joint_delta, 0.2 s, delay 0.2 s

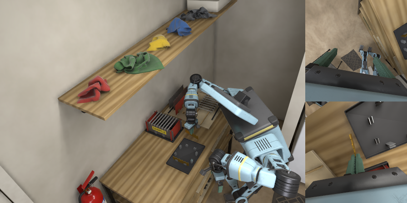R joints 133 57 -118 133 -92 74 -53, 372 -243 904, 0 0 -100, 80 60 0, 3. L joints 9 122 32 127 121 -81 48, 365 318 1084, 0 0 -100, 0 -100 0, 110. Torso joints 418. Base. Camera 643 1025 2275, 0 -79 -62, -98 11 -14

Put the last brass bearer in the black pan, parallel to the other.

R448336535418510472467497 L492500497502495507501500 T504 B500500500
